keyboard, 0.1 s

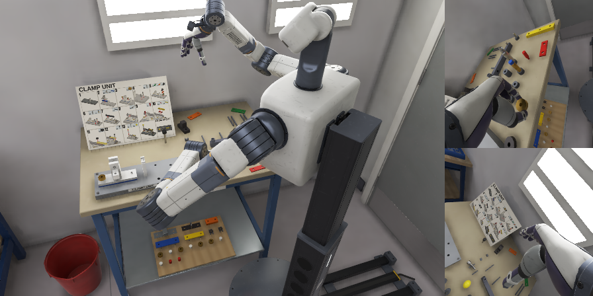R -107 554 1241, 0 100 0, -74 0 67, 96, tips 15 -12 123, 21 106 124, 4 106 125, -13 107 122, -28 104 102. L -27 974 1024, -1 100 0, -45 0 -89, 13, tips 15 -27 124, 16 -64 126, 7 -44 64, -10 -41 57, -22 -41 51. Base. Camera 1015, 1 63 77, 100 -2 0

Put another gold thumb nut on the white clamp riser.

L> x13 ring -1 -2 -1
